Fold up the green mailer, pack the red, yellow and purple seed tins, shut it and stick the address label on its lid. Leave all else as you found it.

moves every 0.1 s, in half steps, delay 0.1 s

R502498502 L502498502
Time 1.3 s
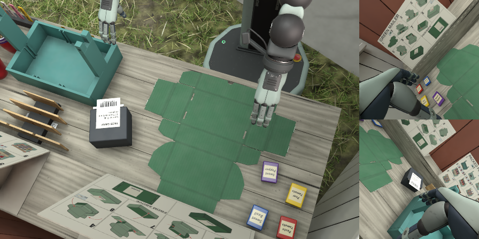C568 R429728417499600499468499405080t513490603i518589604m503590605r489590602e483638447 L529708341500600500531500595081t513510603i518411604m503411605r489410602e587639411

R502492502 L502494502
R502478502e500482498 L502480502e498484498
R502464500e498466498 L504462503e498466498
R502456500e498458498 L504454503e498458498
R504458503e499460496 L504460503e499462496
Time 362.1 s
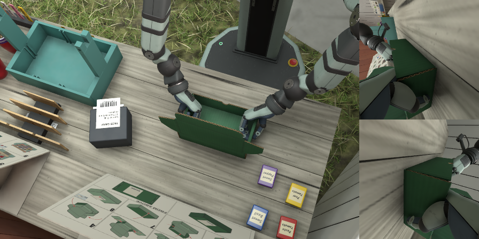C568 R478771352471566431594507467008t513522605i520543605m505542603r491539552e470672413 L528771341484570430596495473008t513473603i518453605m504452606r490452602e586671371

Rt500498500i500503500m500504500 Lt500504500i500498499m500498499r500497500
Rt500494500i500510500m500510501r500499501 Lt500509500i500491499m500492499r500495499
Rt500493499i500512499m500512501 Lt500509501i500488500m500489499r500489500
Ri500511500m500510502r501496503 L500500502500500500500t500505501r500492500
Rm500506501r501496502 Lt500501501i500496501m500496500
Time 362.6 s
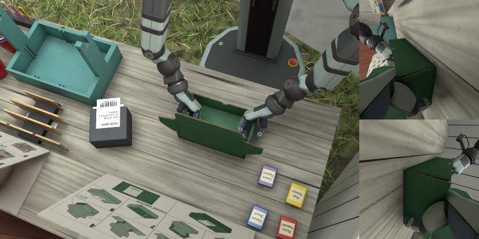C568 R478771352471566431594507467022t513516605i520551605m505551604r491538553e470672413 L528771341484570430596495473023t513481604i518445604m504445605r490446602e586671371

Rm500503501 Lt500498500i500501500m500500501r500499500
Rr501497501 Lt500497500m500501500
Rt500501500r501496502 Lm500501500
Rt500502500
Rt500503500r501496502
Rr500496503
Rt500504501
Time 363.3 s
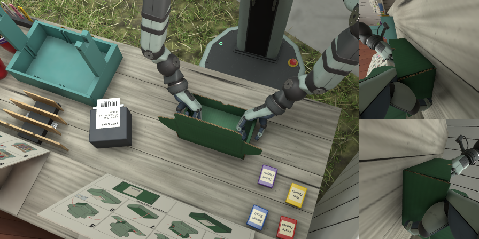C568 R478771352471566430594507468030t513514604i520557605m505557605r492535555e470672413 L528771341484570430596495474025t513480604i518442605m504442605r490441602e586672371

Rr500496503
R496502501500502500500t500504501
Rr501496504
hold
Rt500503500r501495504
R496504501
Rt500503499
Rr500495505
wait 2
R496492501500516498500t500499500i500504500m500504500 L500490502504508501500t500502500i500497500m500497500r500497500
R498478500503526494500t500494500i500508500m500508500 L502478500510516499500t500506500i500493500m500494500r500494500
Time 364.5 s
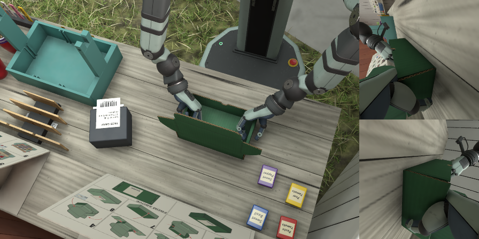C568 R478771352472566430595508469027t512517604i520557605m505557605r491534555e470672413 L528771341484570430596495474025t513480604i518442605m504442605r490441602e586672371

R500458498514518490500t500492500i500508500m500508500 L502458498519514497500t500509500i500490500m500491500r500491500
R498444498525506483500t500493500 L502444500527506494500
R495434503531502482500t500495500 L504432503529504492500
R493428509531502482500r501496503 L507430505529502492500i499498501
R485428520529500484500t501500501r500501498 L514438502527490496500
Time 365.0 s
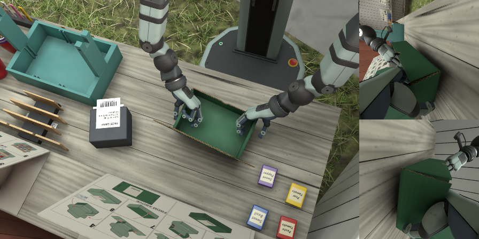C568 R478760352473578444592504461045t512507604i520565605m505566605r492530559e471660417 L528760341482583447593498465043t513488604i518433605m504433605r490433602e588659376

R475432535526500486500t500503501r500504496 L522452501522476501500
R462444549526500488500t500504500 L528462502520472503500i500501500
R457458558526500488500t500505500 L536468501520470503500
R457470560526500488500t500504500r500501499 L541474498520470501500
R459476557524500489500 L545482498520472501500
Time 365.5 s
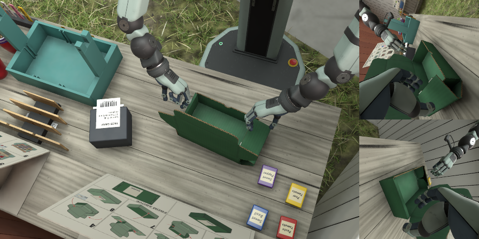C568 R470745363484593466592502462043t513510604i520566605m505566605r492533556e467647427 L535748342490593464599504484044t513489604i517432606m504433605r490432602e596649382

R465480547524500489500 L545488496520472503500
R472484538524500489500 L543490496520470503500e537498507
R482490524515498492500 L541492498520470501500
L536494499520472501500
L531494496518472503500
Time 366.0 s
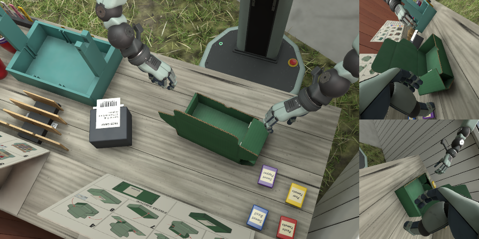C568 R462740375493599485593501463040t513513605i520566605m505566605r492534555e459645433 L547745341496598481599506513044t513489604i517432606m504433605r490432602e606646385

L527494498518472503500
L516496500512482502500
hold
hold
R500500502
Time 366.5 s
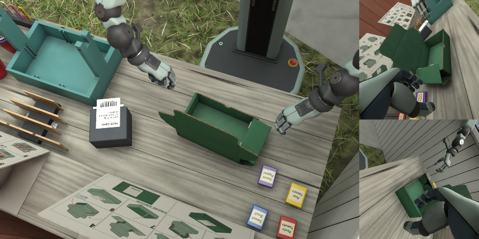C568 R462740375493599486593501463040t513513605i520566605m505566605r492534555e459646433 L552744341497600493595505532044t513489604i517432606m504433605r490432602e610646386

hold
hold
R502498502
R504498501
R502498500 L502498502
hold
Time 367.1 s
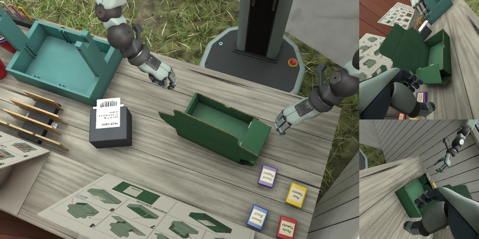C568 R462740375493599486593501463040t513513605i520566605m505566605r492534555e459646433 L552744341497600492595505532044t513489604i517432606m504433605r490432602e609646386

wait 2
Lt500501500i500499500
L500498502t499505501i501494501m500496501r500505499
Lt499513501i502486501m501489501r500519490
Lt500518500i502484500m501482501r501533471
Lt500517498i502485498m502482499r502528462
Lr502515464
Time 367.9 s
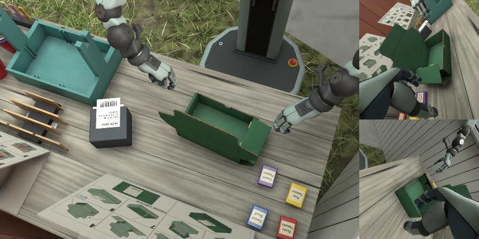C568 R462740375493599486593501463040t513513605i520566605m505566605r492534555e459646433 L552744341497600492595505532067t512500605i519419607m504423606r490452592e610646386

hold
Lr500500492
Lm500499500r500500497
R511500494504500503500t500503500i500497500m500496500 L498500500499504504500t500497501i500503500m500504500
R530504476509498505500t500505500i500495500m500495500 L493504495500512512500t500493501i500507500m500508500
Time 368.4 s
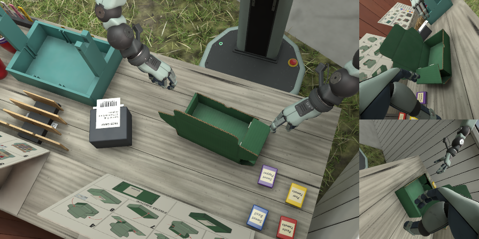C568 R462740375493599486593501463040t513513605i520566605m505566605r492534555e459646433 L552744341497600492595505532081t512511603i520412605m506411605r492466557e609646386

R549510459513498508500m500495500 L491510491501516518500t500490501i500510500m500511500
R560516446513498508500t500505500i500495500m500496500 L492512489501516522500t500489500i500508499m500511500
R562526447513496506500i500498500 L490510488499516522500t500489500i500508499m500511500
R553540455513496506500t501514497i499493499m500493498r500500498 L487508490499518522500t500489500i500505500m500511500
R535558469511498508500t500501500i500499500m500499500r499500500 L487508490499518520500t500494500i500506500m500505500
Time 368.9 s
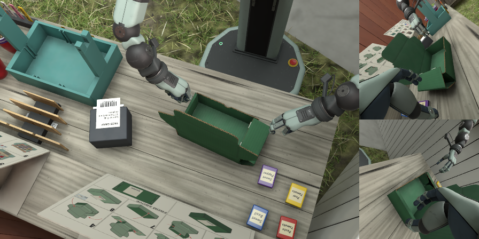C568 R474744364488599497593510466028t513519605i520559605m505560605r492534555e468651423 L549746338480598494596521519061t512498604i520425605m505425605r492466556e614655382

R514574486509498505500 L487508490499516520500t500495500i500506500m500504500
R502578498506498503500r500500501 L487510490501516522500t500496500i500503500
R497570504 L485510490501518522500t501485499i500507500m500508499r500500498
R497558504t500499500 L487510490499518520500t500499500i500501500m500501500r500499500
R497544504 L487510490499516520500r500500501
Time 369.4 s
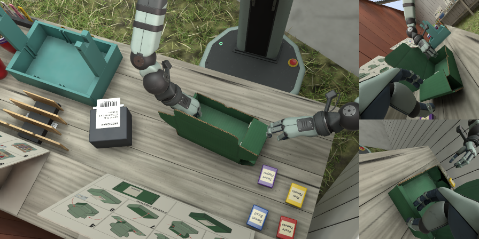C568 R479763359484599504593517468025t513520605i520558605m505558605r492534555e471667415 L545749335460592499592540503043t512488604i520432605m505433605r492466555e616670376

R498528502 L491506495500512516500r500500501
R499514504 L496502499501506508500t500503500
L498498502
hold
hold
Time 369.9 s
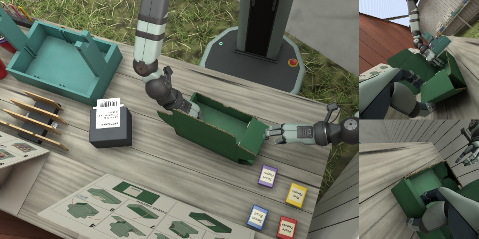C568 R479770359484599504593517468026t513520605i520558605m505558605r492534555e470672413 L543750333451587504587550495044t512489604i520433605m506432605r492466556e616680373

hold
hold
R498498502
hold
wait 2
R495498505t500504500i500497500m500496500
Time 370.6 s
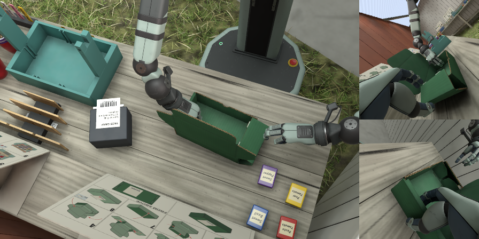C568 R479770359484599504593517468026t513520605i520558605m505558605r492534555e470672413 L543750333451587503587550495044t512489604i520433605m506432605r492466556e616680373

R493498505t500506500i500495500m500495500
Rm500495500
Rt500505500i500495500m500495500
Rt500505500i500495500m500495500
Rt500500499i500495500m500495500 L497500504
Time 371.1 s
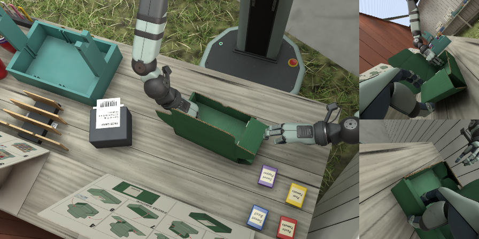C568 R478770360484599504593517468014t513525605i520553605m505552605r492534555e470672413 L543750333451587503587550495044t512489604i520433605m506432605r492466556e616680373

Rt500499500i500495500m500495500 L495510505499502506500
Ri500495500m500495500 L491522509501504510500
R498500500500494500500i500495500m500495500 L491530509502506512500
R496500497500488500500t500502500i500499500 L489528508500506512500
R496500497500484500500t500510497i499497498m500497498r500500499 L489528508500506512500
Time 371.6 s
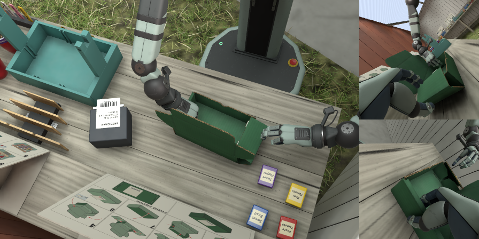C568 R478770359483599503594517471009t513524605i520546606m505545606r492534555e470672413 L541756334444583506583556492044t512489604i520433605m506432605r492466556e615688372

R496500497500486500500t501518494i498494497m499495496r500500497 L489524508500506512500
R498500500500492500500t502522492i498491496m499493495 L493516507
Rt501519493i498490496
Rr500500498
Rr500500498
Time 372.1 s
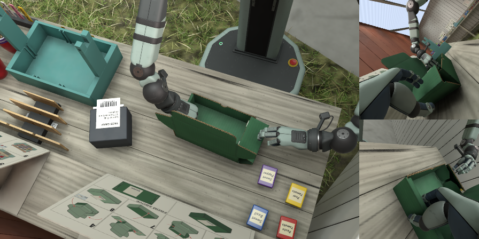C568 R477770358483599502596517479005t513527604i520547605m505543604r492534553e469675413 L539760335439579508578561490044t512489604i520433605m506432605r492466556e613698372

Ri498490496r500500498
hold
Rr500500498
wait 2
Rt500519493m500494497r500500498 L475502502500512500500
L453506503500524500500
L447506504500524500500
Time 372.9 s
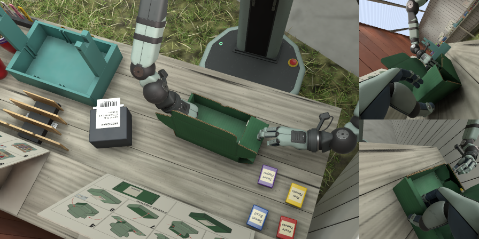C568 R478770358483599502596517479005t513527604i520546605m505543604r492535551e469675413 L539760335439579509578561489044t512489604i520433605m506432605r492466556e611700372

Rr500501498 L453498505500516500500
R499498504 L458494508499514494500
L460492508496518487500
Rm500495497r500501498 L462492509491518480500
L466496509488518474500
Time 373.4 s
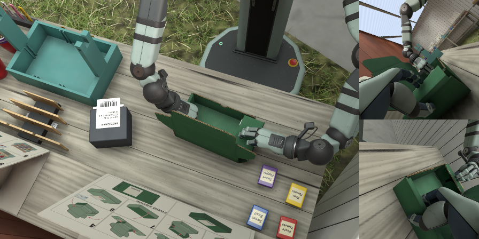C568 R477770358483598502596517479005t513527604i520546605m505543604r492536548e469675413 L525760335446582520577558472045t513490604i520433605m505432605r492466556e597707371

L472500510486514470500
L480504509485508467500t500498500
L489506508485502467500
L493506509484500469500
L497502508491500480500
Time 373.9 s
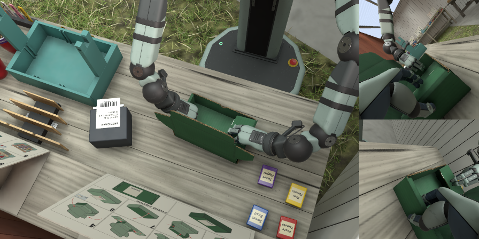C568 R477770358483599502596517479005t514527604i520546605m506543604r491537547e469675413 L520762337473595514586530459045t513490604i520433605m505432605r492466556e585693369

L499500504t499498500
Lt499497500
hold
hold
hold
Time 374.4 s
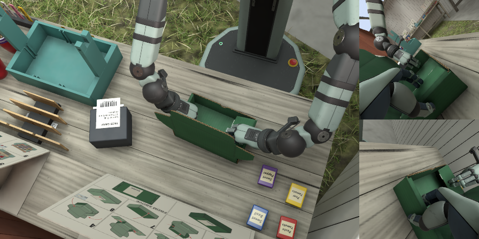C568 R477770358483599502596517479005t514527604i520546605m506543604r491537547e469675413 L519763337482598510588521458045t513489604i520433605m505432605r492466556e582688369

L497504506492500487500t500499500i500503500m500503500
L495510505486500472500i500505500m500505500
L495512505485500465500m499500500
L497516506485500465500t501500500i500505500m500498500
Rt499519493m499495498 L499518504483502467500t500494500i500502500m500503500
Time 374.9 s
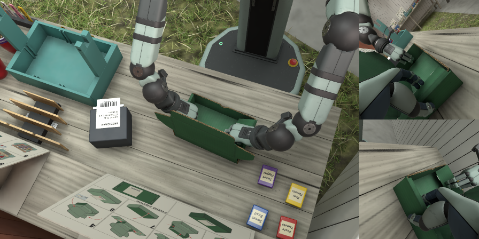C568 R477770358483599502596517479005t514527604i520546605m506543604r491537547e469675413 L519765337501600500590499457041t513489604i520437605m505434605r492466556e574681371

L502518502483502467500t501480497i499507499m500510498r500500498
L501516504485500467500t502474494i499509498m500514497
L499512504484500469500t502479495i499509498r500500497
L497508504491500480500t502480494i499513497m500511497
L497504506497500493500t501481494i499511497r500500498
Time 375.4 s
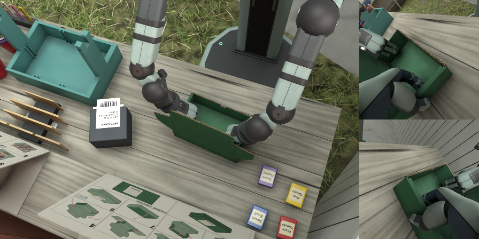C568 R477770359483599502596517479005t513527604i520546605m506543604r491537547e469675413 L521769336530594486585467459018t513476603i519446604m505446603r492466553e559675378

Lt500486497i500505500m500505500r500500498
Lt500492499i501499501m500499502r500500498
Lt500497500i501496502m500496502r500500498
L495502505501502504500t499500500i501495501r500500498
L501498504500504516500r500499498
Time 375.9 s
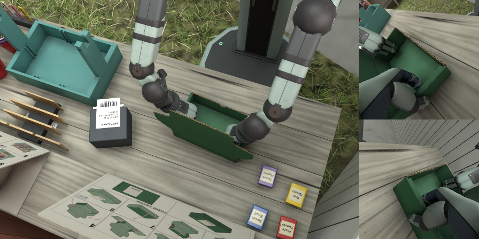C568 R477770359483599502596517479005t513527604i520546605m506543604r491537547e469675413 L521769336532594485584465460012t513475603i519450604m505450603r492466550e558675379

L508494503498504530500t500499499
L508496499491504535500t500496500i500503500m500502500
L507500497483504532500r500499500
L504502499480502527500i500503500
Rt498520492m499497498 L502504500480502523500m500502499e521496493
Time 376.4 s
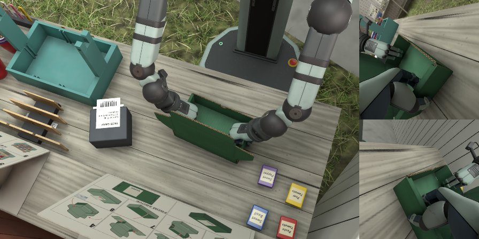C568 R477770358483599502596517479005t513527604i520546605m506543604r491537547e469675413 L521769335506597476589484458016t513477604i520448605m505448604r492465549e564671377

L502504498479502519500t500495499m500501500
L500504498477502517500
L500506498475502517500
L500506498473502518500
L500508498473502520500
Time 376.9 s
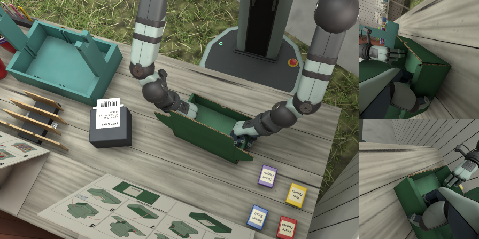C568 R477770358483599502596517479005t513527604i520547605m505543604r491537547e469675413 L521770334489589456591491459015t513476604i520448605m505449604r492464548e567668376

L501510496471502520500r500501501
L501516496471502518500
L502520498471500516500
R502500502500498500500 L504524501480500509500t498494499
L506530503491500505500t499494499
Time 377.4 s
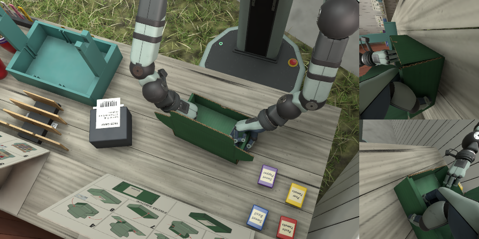C568 R477769358483599502596517479005t513527604i520547605m505543604r491537547e469675413 L520770332475571434591495459016t514477604i520448605m505449604r491464548e570672374

L506530503
hold
hold
L506530503498498502500
hold
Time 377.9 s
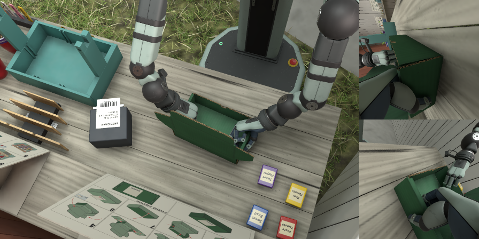C568 R477769359483599502596517479005t513527604i520547605m505543604r491537547e469676413 L520770332474570433591495459016t513477604i520448605m505449604r491463548e570673374

L506528503t501492498i499502499m500501500
L503522505t501486496i499505499m500504499
L503512505t502480494i499508498m500506498r501501500
L503504505
L501498504t502481494i499506498
L501496506r500501499
